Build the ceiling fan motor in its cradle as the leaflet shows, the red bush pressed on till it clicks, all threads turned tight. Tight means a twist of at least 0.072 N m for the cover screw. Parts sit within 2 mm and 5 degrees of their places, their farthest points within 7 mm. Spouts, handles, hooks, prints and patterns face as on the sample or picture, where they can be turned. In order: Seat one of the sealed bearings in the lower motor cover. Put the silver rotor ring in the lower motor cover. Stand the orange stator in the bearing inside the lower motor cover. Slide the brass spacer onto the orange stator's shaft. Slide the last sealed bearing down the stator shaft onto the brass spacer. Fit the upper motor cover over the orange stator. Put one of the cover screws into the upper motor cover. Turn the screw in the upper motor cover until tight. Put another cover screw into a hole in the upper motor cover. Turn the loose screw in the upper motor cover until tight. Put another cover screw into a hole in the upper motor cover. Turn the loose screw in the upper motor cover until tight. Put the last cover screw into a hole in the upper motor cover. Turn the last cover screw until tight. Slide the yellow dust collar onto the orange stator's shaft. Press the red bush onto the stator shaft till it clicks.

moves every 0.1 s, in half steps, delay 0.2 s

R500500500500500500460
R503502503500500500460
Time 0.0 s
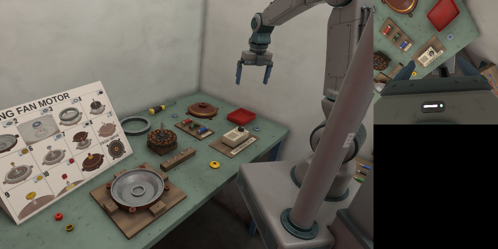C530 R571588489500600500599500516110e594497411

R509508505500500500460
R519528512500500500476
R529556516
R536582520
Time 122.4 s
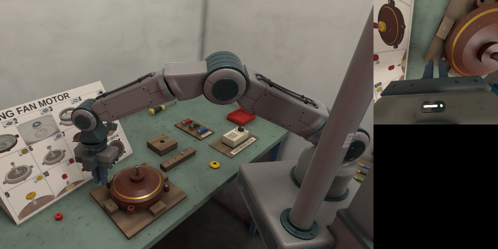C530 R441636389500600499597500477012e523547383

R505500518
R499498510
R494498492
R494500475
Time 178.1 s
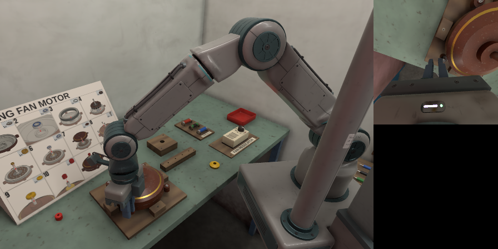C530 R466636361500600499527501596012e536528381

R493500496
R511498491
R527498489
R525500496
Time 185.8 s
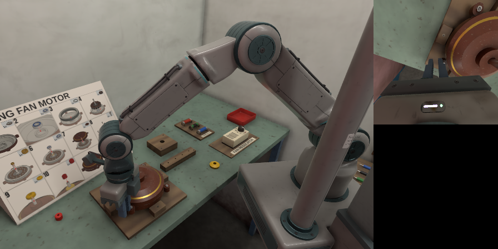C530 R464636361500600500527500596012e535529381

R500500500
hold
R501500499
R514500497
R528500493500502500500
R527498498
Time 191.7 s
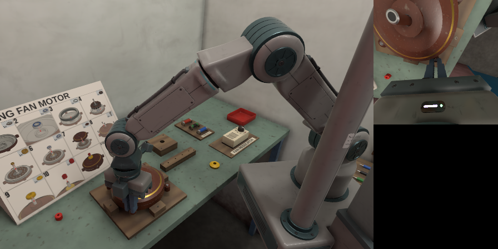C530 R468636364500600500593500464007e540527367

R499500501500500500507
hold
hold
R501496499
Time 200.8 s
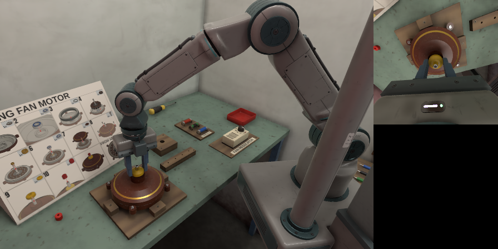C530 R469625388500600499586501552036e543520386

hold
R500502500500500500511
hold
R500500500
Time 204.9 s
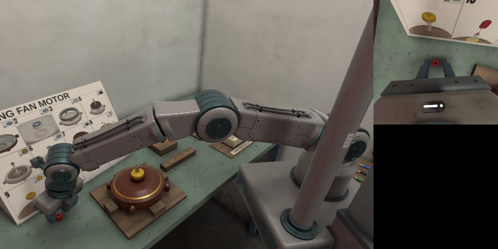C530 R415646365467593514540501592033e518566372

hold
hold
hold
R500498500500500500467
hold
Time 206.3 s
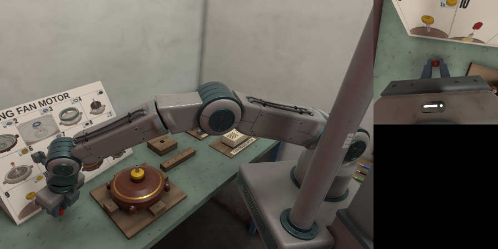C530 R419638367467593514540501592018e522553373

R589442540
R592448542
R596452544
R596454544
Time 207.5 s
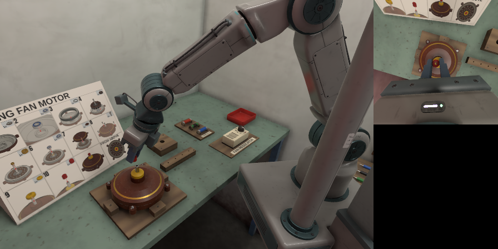C530 R467610389467593514540500592018e560507384

hold
hold
hold
R500510500
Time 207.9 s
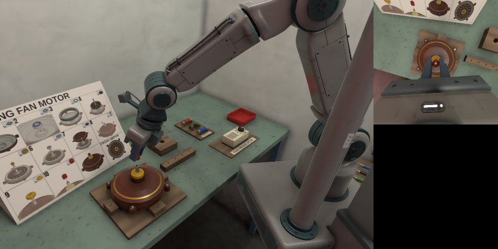C530 R468610389467593514540500592018e560507384

R499522499
R499530499
R497530500
R500526500
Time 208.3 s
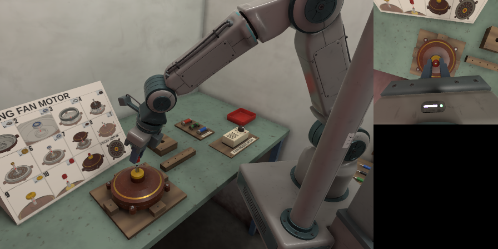C530 R468613389467593514540500592018e558508383

R500520500501500501500
R500516500
R501520501
R499518501
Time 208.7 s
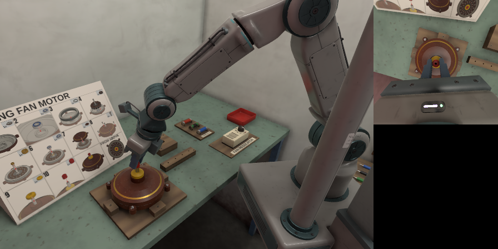C530 R468618389467593515540500592018e556510382

R500516503
R500518503
hold
hold
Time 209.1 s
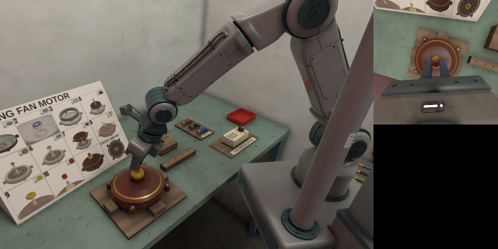C530 R468619389466593515540500592018e556510382

R499512501500500497522
R499506501
R499500501
R503490500
R503484500
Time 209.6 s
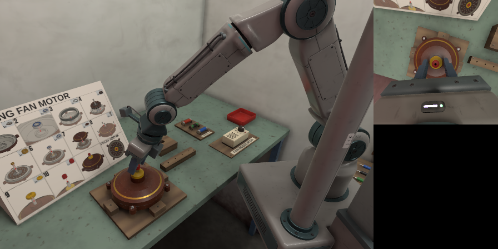C530 R467620389467593515540500592040e555510382

R497474500500500497500
R497460500495500490500e509492508
R499450501492500482500
R493448502488500472500
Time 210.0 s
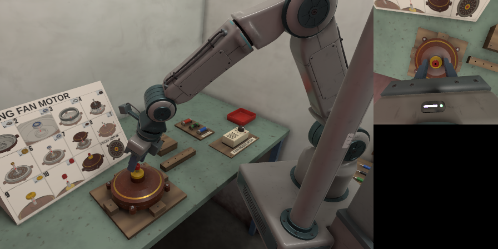C530 R467616389468594514540499592040e557509383

R487450505485500467500
R483456506483500465500
R482458508485500467500
R483464506489500476500
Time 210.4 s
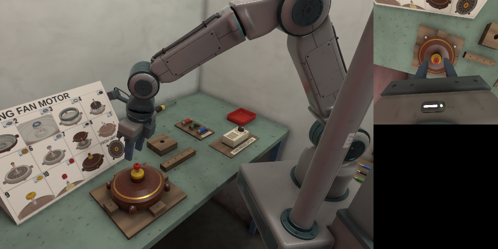C530 R466605390487599506540500592040e552512389

R486472506495500487500
R493484504498500496500
hold
hold
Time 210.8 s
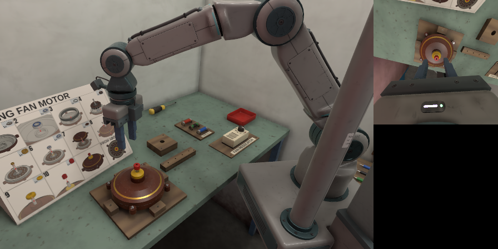C530 R463599391501600500540499592040e546517391

hold
hold
hold
hold
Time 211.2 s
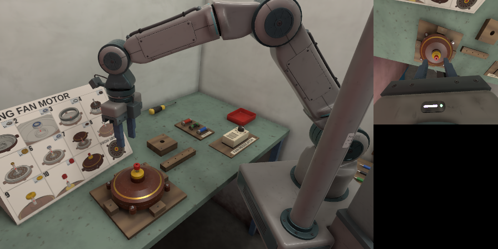C530 R462598391502600500540500592040e546517391

hold
hold
hold
hold
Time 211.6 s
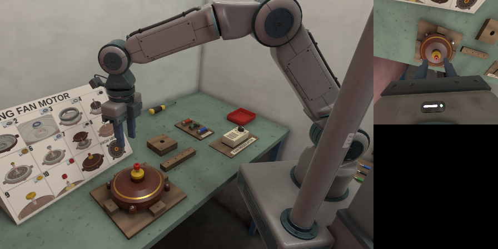C530 R462598391501600500540500592040e546517391

hold
hold
hold
hold
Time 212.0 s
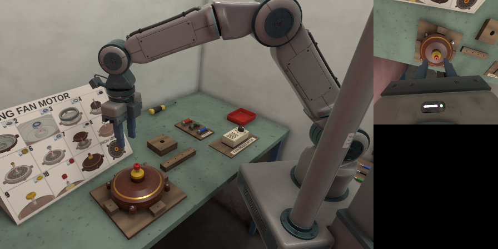C530 R462598391501600500540500592040e546517391

done
